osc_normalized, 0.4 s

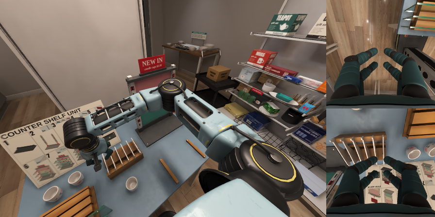R 471 5 918, 23 -1 -97, 11 99 1, 12, tips 19 -14 131, 19 14 131, -19 14 131, -19 -14 131. L 204 501 983, 0 0 -100, 0 -100 0, 12, tips 19 15 131, 19 -14 131, -19 -14 131, -19 14 131. Base. Head -40 40. Camera 117 -52 1387, 59 -49 -64, -64 -77 0

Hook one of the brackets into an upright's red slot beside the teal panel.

[-0.014, 0.030, 0.009, -0.001, -0.010, 0.026, 0.78, 0.000, 0.000, 0.000, 0.000, 0.000, 0.000, 0.000, 0.000, 0.000, 0.000, 0.000, 0.000, 0.000, -0.003, 0.001, 0.000, 0.000, 0.000, 0.77, 0.000, 0.000, 0.000, 0.000, 0.000, 0.000, 0.000, 0.000, 0.000, 0.000, 0.000, 0.000, 0.000, 0.000, 0.000, 0.000, 0.000]
